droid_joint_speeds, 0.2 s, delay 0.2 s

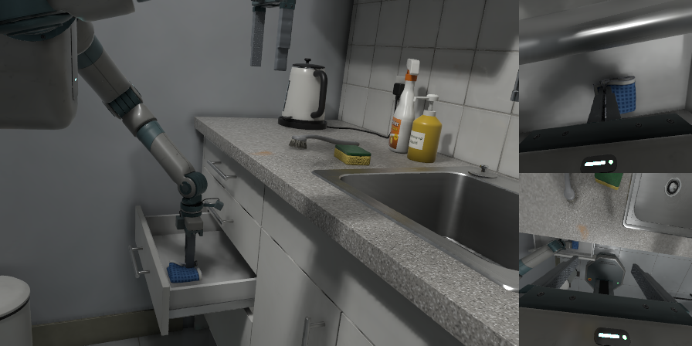R joints 107 8 -83 95 108 -97 89, 517 69 1141, 0 0 -100, 0 -100 0, 128. L joints 38 51 -89 85 55 -50 45, 446 391 502, 0 0 -100, -2 -100 0, 4. Torso joints 707. Camera 137 -838 1168, 38 89 -27, 93 -37 9

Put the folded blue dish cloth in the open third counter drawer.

[0.00, 0.00, 0.00, 0.00, 0.00, 0.00, 0.00, 0.00, 0.07, 0.03, 0.03, 0.29, -0.06, -0.23, 0.20, 1.00, 0.000]
